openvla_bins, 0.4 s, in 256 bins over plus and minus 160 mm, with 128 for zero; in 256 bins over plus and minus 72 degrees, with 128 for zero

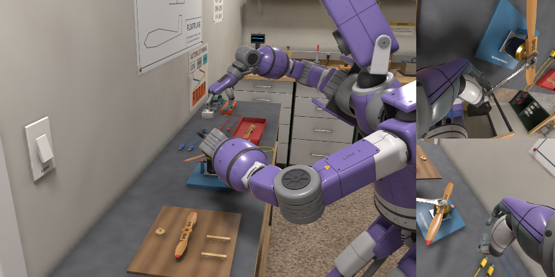R 42 -94 1379, -1 94 35, -95 10 -28, 12, tips 17 28 106, 17 66 108, 7 44 74, -10 40 66. L 120 66 1191, 63 -22 74, 12 -92 -37, 0, tips 16 -40 124, 24 -54 125, 6 -53 124, -10 -38 58. Base. Camera 583, 1 -94 -35

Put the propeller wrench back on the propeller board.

126 130 120 128 123 126 31 128 128 128 128 128 128 128 128 128 128 128 128 141 112 103 125 117 125 0 128 128 128 128 128 128 128 128 128 128 128 128 128 128 128
